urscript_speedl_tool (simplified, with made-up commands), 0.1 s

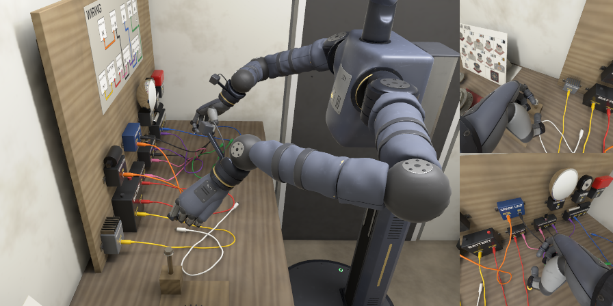R -87 565 1068, -23 84 -49, -73 18 66, 11, tips 17 28 107, 17 66 108, 6 43 74, -10 41 66, -21 39 59. L -93 550 670, -25 84 47, 71 -18 68, 10, tips 17 -29 106, 17 -65 108, 7 -43 74, -10 -40 66, -21 -39 59. Base. Camera 781, 1 51 86, 100 -1 0

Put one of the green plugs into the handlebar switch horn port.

right: speedl(in_tool([-0.005, -0.001, 0.002, 0.00, 0.00, 0.00]), a=5)
right: rq_move(225)
right: set_thumb([0.000, 0.000, 0.000])
right: set_index([0.000, 0.000, 0.000])
right: set_middle([0.000, 0.000, 0.000])
right: set_ring([0.000, 0.000, 0.000])
right: set_little([0.000, 0.000, 0.000])
left: speedl(in_tool([0.002, -0.001, 0.004, 0.00, 0.00, 0.00]), a=5)
left: rq_move(227)
left: set_thumb([0.000, 0.000, 0.000])
left: set_index([0.000, 0.000, 0.000])
left: set_middle([0.000, 0.000, 0.000])
left: set_ring([0.000, 0.000, 0.000])
left: set_little([0.000, 0.000, 0.000])
set_base([0.000, 0.000, -0.22])
